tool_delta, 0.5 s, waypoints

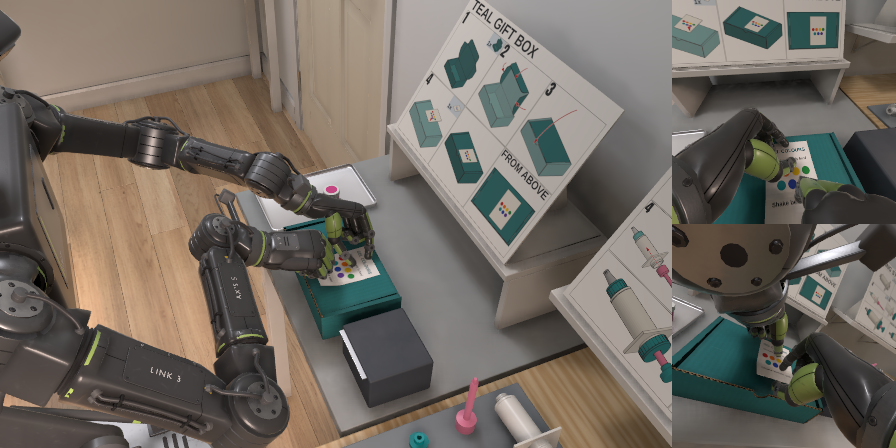R -37 872 818, 34 92 20, 92 -37 13, 9, tips 16 29 124, 15 63 125, 7 43 72, -10 41 64, -21 39 59. L 35 876 852, 33 80 -50, -86 4 -50, 9, tips 15 -29 124, 15 -62 125, 6 -44 74, -10 -40 66, -21 -39 59. Base. Camera 951, -1 68 73, 100 1 0

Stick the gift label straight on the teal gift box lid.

R500497497506499501499t499502500i500500500m500501503r500499502l500500501 L496501504500499500501t494501501i500500500m500500500r500500500l500500501 B500500500
